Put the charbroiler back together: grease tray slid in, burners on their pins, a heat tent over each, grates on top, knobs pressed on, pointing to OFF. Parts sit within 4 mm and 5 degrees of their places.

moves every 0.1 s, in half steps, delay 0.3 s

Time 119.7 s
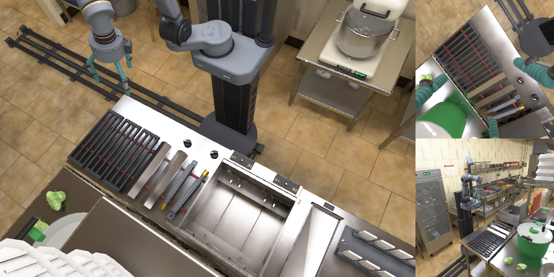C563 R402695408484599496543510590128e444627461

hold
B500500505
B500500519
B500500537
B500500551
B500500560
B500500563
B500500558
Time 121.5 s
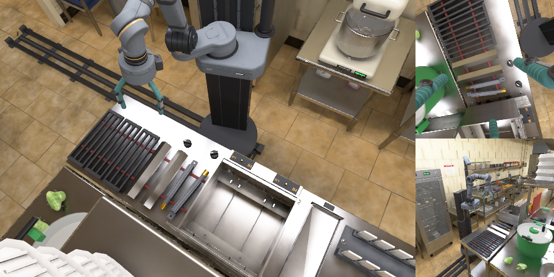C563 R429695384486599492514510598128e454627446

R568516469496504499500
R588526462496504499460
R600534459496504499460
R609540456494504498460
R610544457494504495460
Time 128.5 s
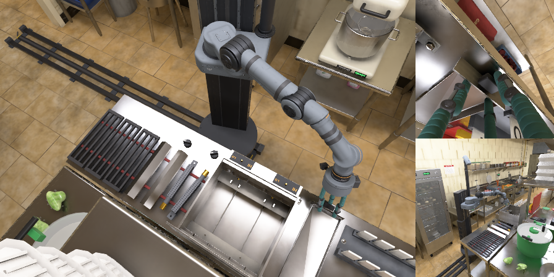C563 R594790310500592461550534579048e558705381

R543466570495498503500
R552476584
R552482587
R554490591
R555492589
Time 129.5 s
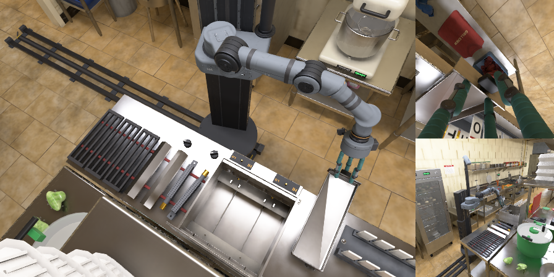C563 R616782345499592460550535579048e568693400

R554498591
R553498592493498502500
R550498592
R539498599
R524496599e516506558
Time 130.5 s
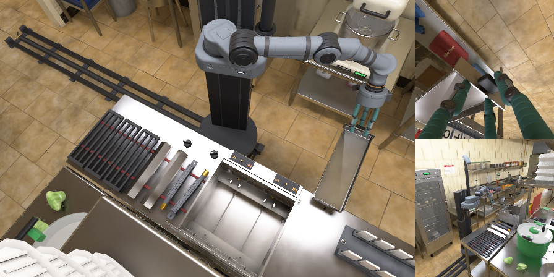C563 R641782397499591458549537579048e586695432

R410496557499500504500
R405496553499502504500
R405496553
R405496553
R408496553496500505500
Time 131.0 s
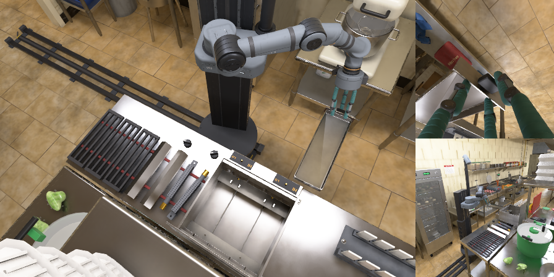C563 R623782418500591459549536580048e571687442

R410498550
R417498542
R436498519
R456498496496500505500e487474500
R478498489
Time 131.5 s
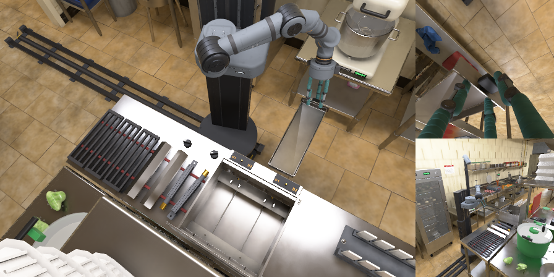C563 R598782433501592460549534580048e553678451

R492496494
hold
hold
hold
R497498497496502502500
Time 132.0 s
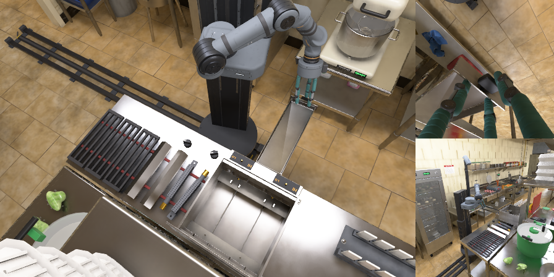C563 R588782435500592461549534580048e548673452

R498498496
R495498493
R494500492493500502500
R492500491
R492500491e500494500
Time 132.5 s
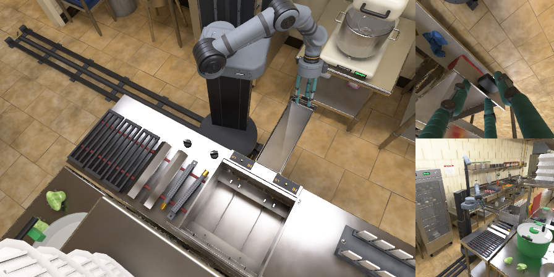C563 R588782435500592461550534580048e548673452

R492500491496500502500e500492497
R492500491e500494500
R492500491493502502500e500496503
R492500494e500496503
R492500491493500502500e499496502
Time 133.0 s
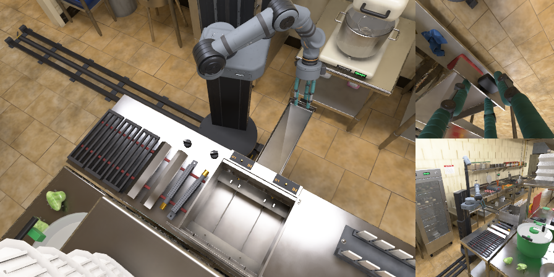C563 R587783432501592460550534580048e547673451

R493498489e500492500
R492498491e501492498
R492498491e503494497
R493498489e500494497
R493496489e501492498
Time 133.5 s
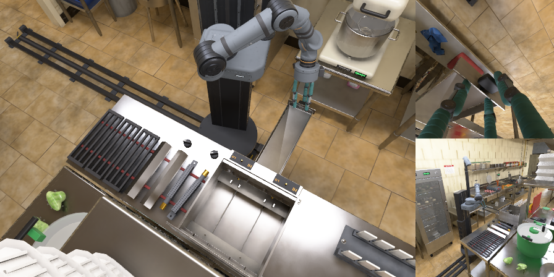C563 R585783430502591459551534579048e546671450

R494496492e503492500
R494498495e502496501
Re502498504
Re503498505
R498498499e503498505
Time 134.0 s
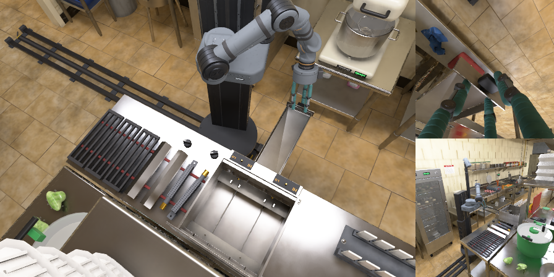C563 R583783427502591460551534579048e546670448

Re503498505
hold
R494500492
R484500473
R472500455
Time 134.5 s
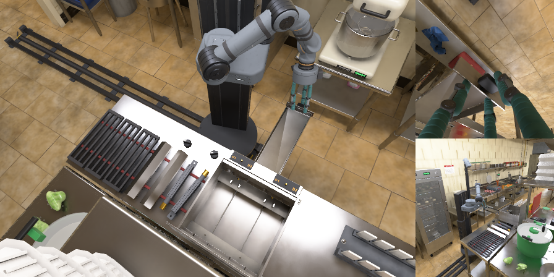C563 R583783427502591459551534579048e546670448

R464500443
R458500435
R453498426
R449496418
R448498416
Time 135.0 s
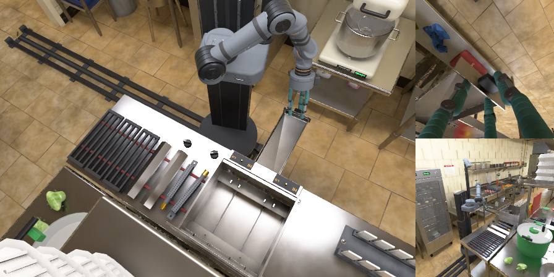C563 R577784418502591459551534579048e543669443

R448498416
R449498418
R449498418
R448498419
R448498416
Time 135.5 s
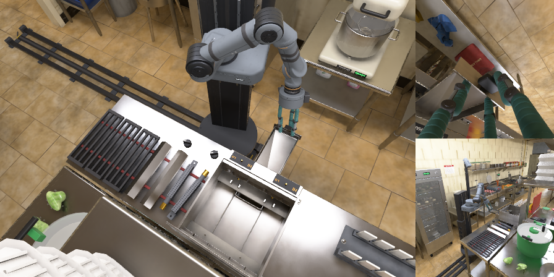C563 R564784396502591459550534579048e533666430

R448498416
R449498418496500502500
R450498420
R458500432
R469500447
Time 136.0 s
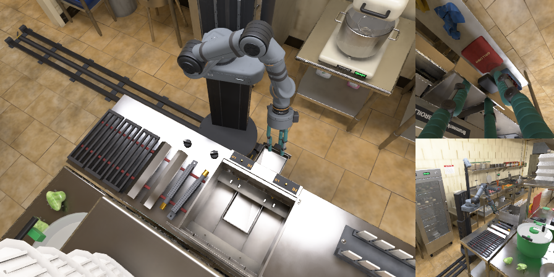C563 R549784374502591459550535579048e521666416

R480502468
R492502485
hold
hold
R500502500503500500515
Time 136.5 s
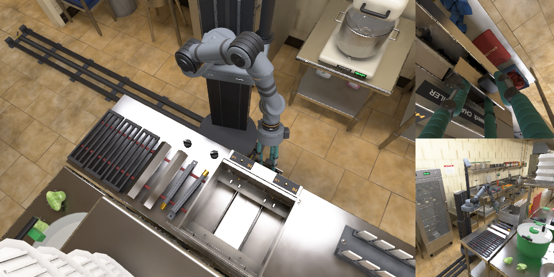C563 R539784358502591459550535579048e514667406

hold
hold
hold
hold
hold
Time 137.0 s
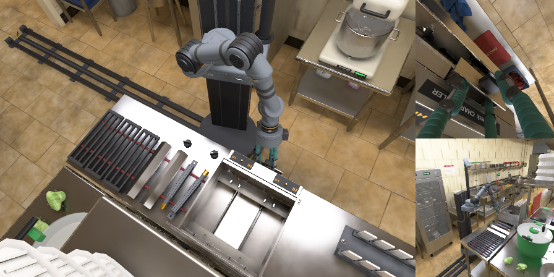C563 R538784357503592460550533580055e513666405

hold
hold
hold
R503482500503502505500
R509468502507506511500
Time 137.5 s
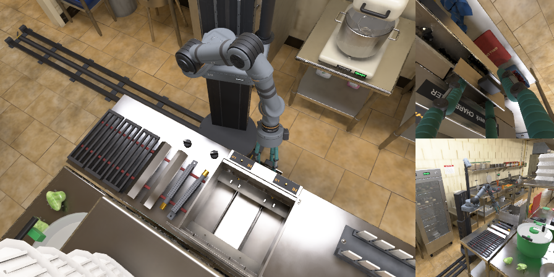C563 R539784357502591460550534580063e514666406

R518466513510508519500
R522474527512508523500e574468487
R521498537512508520500
R517524533510506516500
R502538510
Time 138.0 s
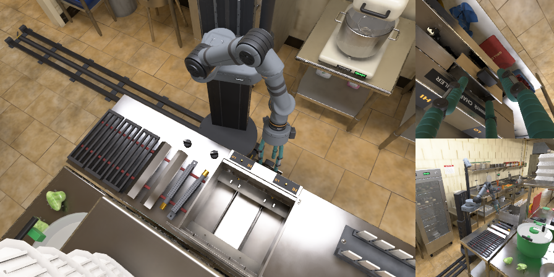C563 R541778359492593465550534579063e520660403

R493536486
R482522474
R482506472500500500500
R485500474
R489500482
